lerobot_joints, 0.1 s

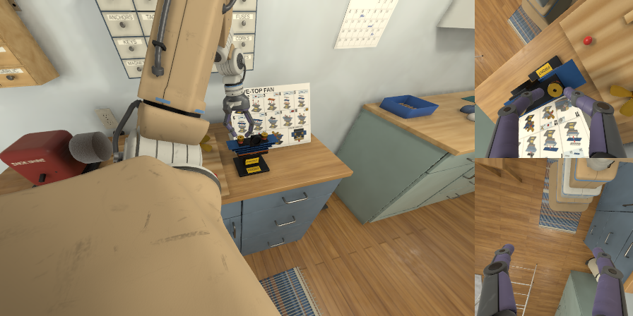R joints 134 26 -94 119 -84 41 94, 295 -181 255, 0 0 -100, 0 100 0, 126, tips 0 -74 146, 0 74 147. L joints 153 17 120 108 34 43 101, 278 533 184, 8 -14 -99, -73 66 -16, 32, tips 0 24 146, 0 -24 146. Torso joints 538. Base. Head 65 42. Camera 53 77 519, 31 67 -67, 91 -42 0
{"right_j1.pos": 134.0, "right_j2.pos": 26.4, "right_j3.pos": -94.2, "right_j4.pos": 119.5, "right_j5.pos": -83.6, "right_j6.pos": 41.1, "right_j7.pos": 94.1, "right_grip.pos": 100, "right_thumb_x.pos": 0.0, "right_thumb_y.pos": -74.4, "right_thumb_z.pos": 146.1, "right_index_x.pos": 0.0, "right_index_y.pos": 73.7, "right_index_z.pos": 146.7, "left_j1.pos": 152.8, "left_j2.pos": 17.3, "left_j3.pos": 120.3, "left_j4.pos": 107.8, "left_j5.pos": 33.8, "left_j6.pos": 42.9, "left_j7.pos": 100.5, "left_grip.pos": 25, "left_thumb_x.pos": 0.0, "left_thumb_y.pos": 24.3, "left_thumb_z.pos": 145.7, "left_index_x.pos": 0.0, "left_index_y.pos": -24.1, "left_index_z.pos": 146.5, "t1.pos": 538.1, "forward.pos": 0.0, "left.pos": 0.0, "turn_left.pos": 0.0, "pan.pos": 65.0, "tilt.pos": 42.1}

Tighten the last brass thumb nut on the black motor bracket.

{"right_j1.pos": 134.1, "right_j2.pos": 26.4, "right_j3.pos": -94.1, "right_j4.pos": 119.4, "right_j5.pos": -83.7, "right_j6.pos": 41.2, "right_j7.pos": 94.0, "right_grip.pos": 100, "right_thumb_x.pos": 0.0, "right_thumb_y.pos": -74.4, "right_thumb_z.pos": 146.1, "right_index_x.pos": 0.0, "right_index_y.pos": 73.6, "right_index_z.pos": 146.8, "left_j1.pos": 153.8, "left_j2.pos": 17.9, "left_j3.pos": 121.6, "left_j4.pos": 107.9, "left_j5.pos": 31.1, "left_j6.pos": 43.2, "left_j7.pos": 125.8, "left_grip.pos": 25, "left_thumb_x.pos": 0.0, "left_thumb_y.pos": 24.4, "left_thumb_z.pos": 145.7, "left_index_x.pos": 0.0, "left_index_y.pos": -23.7, "left_index_z.pos": 146.3, "t1.pos": 537.5, "forward.pos": 0.1, "left.pos": 0.0, "turn_left.pos": 0.0, "pan.pos": 65.0, "tilt.pos": 42.1}
